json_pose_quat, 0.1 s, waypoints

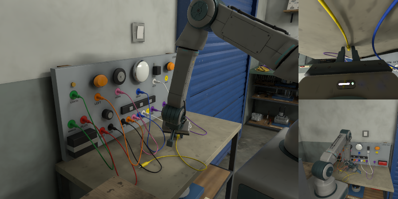R 563 -96 17, 35 -61 -71, 86 50 0, 20. Base. Camera 8 620 453, 69 -66 -29, -69 -72 0
{"arm": {"position": [0.563, -0.096, 0.017], "rotation": [0.331, 0.460, 0.801, -0.191], "gripper": 0.020}, "base": [0.000, 0.000, 0.000]}

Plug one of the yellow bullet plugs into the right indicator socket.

{"arm": {"position": [0.562, -0.096, 0.017], "rotation": [0.330, 0.462, 0.801, -0.191], "gripper": 0.000}}
